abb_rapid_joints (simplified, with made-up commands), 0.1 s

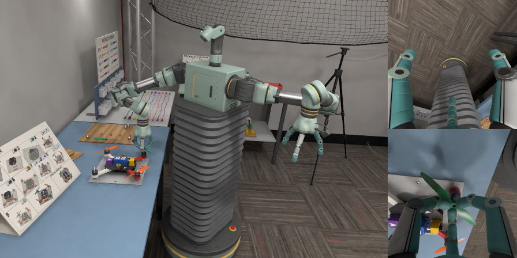R joints 64 41 -82 125 -150 114 117, 378 -164 74, 0 -1 -100, -28 96 -1, 9, tips 0 -11 132, 15 8 132, -8 4 132. L joints 93 110 -71 114 -138 143 -43, 204 579 304, 0 0 -100, 99 15 0, 142, tips 0 82 147, 71 -41 147, -71 -41 147. Torso joints 410. Base. Camera 1245 873 810, -71 -57 -41, -65 76 6
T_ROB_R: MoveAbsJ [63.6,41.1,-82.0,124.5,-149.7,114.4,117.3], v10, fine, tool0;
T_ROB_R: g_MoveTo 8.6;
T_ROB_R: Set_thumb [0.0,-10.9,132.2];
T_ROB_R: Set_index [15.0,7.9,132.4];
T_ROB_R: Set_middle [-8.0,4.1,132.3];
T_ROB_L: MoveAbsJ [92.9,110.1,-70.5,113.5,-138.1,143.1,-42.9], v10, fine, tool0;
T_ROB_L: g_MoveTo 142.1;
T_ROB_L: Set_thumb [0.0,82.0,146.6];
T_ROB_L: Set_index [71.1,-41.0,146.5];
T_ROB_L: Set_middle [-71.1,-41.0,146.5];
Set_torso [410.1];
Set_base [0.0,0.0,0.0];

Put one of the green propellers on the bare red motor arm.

T_ROB_R: MoveAbsJ [62.9,41.0,-82.2,124.0,-150.2,113.8,117.2], v30, fine, tool0;
T_ROB_R: g_MoveTo 0.0;
T_ROB_R: Set_thumb [0.0,-8.6,130.0];
T_ROB_R: Set_index [9.3,4.5,128.5];
T_ROB_R: Set_middle [-4.2,2.3,129.4];
